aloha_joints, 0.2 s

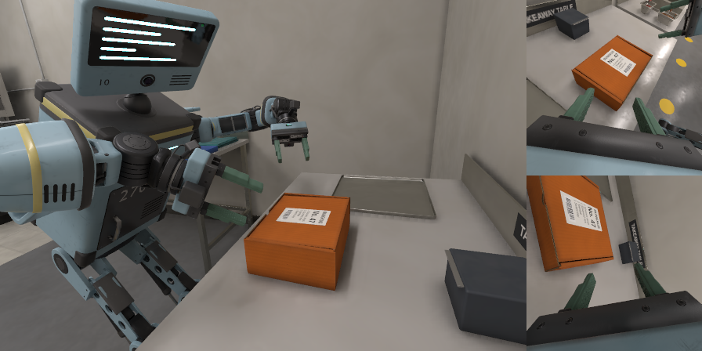R joints 149 60 -112 135 -139 47 -4, 543 -167 183, 79 39 -47, 51 1 86, 70. L joints 122 67 -78 118 -72 50 -16, 519 182 182, 34 -71 -61, -90 -44 0, 70. Torso joints 315. Base. Camera 765 -569 376, -40 87 -30, 91 40 -8
[2.135, 1.170, -1.357, 2.061, -1.252, 0.867, -0.285, 0.63, 2.599, 1.053, -1.950, 2.356, -2.426, 0.827, -0.071, 0.63, 0.315, 0.000, 0.000, 0.000]

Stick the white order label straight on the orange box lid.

done
